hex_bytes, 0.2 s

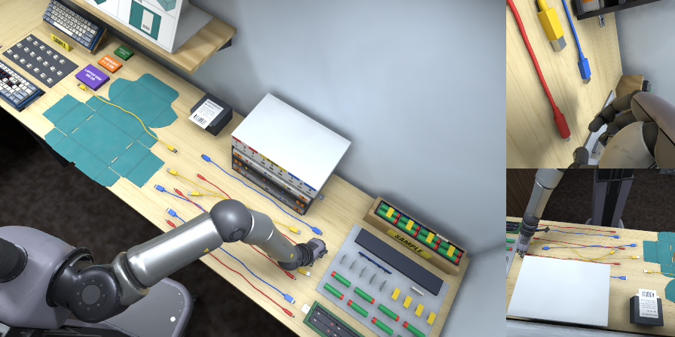R 263 1100 243, 38 88 -27, 58 0 81, 12, tips 14 22 91, 14 57 92, 5 37 63, -9 34 55. Base. Camera 1130, 5 89 45, 100 -5 0

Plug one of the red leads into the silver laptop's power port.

83381880A80D72B7FAD93800800800800800800800800800800800800800800800
